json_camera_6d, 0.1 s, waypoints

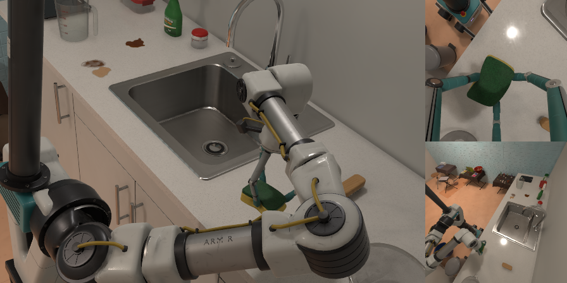R 128 120 1236, -7 79 61, 69 -40 60, 64, tips 0 -39 200, 32 20 200, -32 20 200. Base. Camera 1852, 8 -79 -60
{"arm": {"position": [0.128, 0.120, 1.236], "rotation": [-0.718, -0.464, 0.519, 0.692, -0.396, 0.603], "gripper": 0.064, "thumb": [0.000, -0.039, 0.200], "index": [0.032, 0.020, 0.200], "middle": [-0.032, 0.020, 0.200]}, "base": [0.000, 0.000, 0.000]}

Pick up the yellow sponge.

{"arm": {"position": [0.122, 0.111, 1.233], "rotation": [-0.718, -0.463, 0.519, 0.692, -0.397, 0.603], "gripper": 0.048, "thumb": [0.000, -0.034, 0.199], "index": [0.028, 0.016, 0.199], "middle": [-0.028, 0.016, 0.199]}, "base": [0.000, 0.000, -0.001]}
